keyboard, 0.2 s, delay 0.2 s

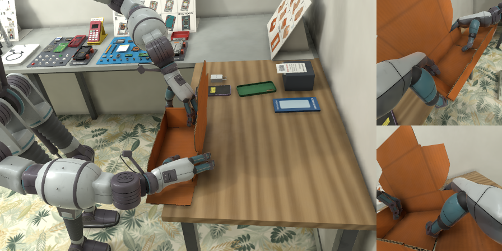R -72 760 770, 35 50 79, 93 -28 -23, 88, tips 34 3 150, 30 111 154, 6 111 154. L -112 736 981, -13 99 -5, -77 -7 63, 81, tips 21 -8 153, 30 -105 155, 7 -112 154. Base. Camera 1531, -7 62 78, 99 11 0

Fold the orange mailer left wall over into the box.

R> z7 L> d1 f1 s1 i1 e3 l1 x5 index 0 3 0
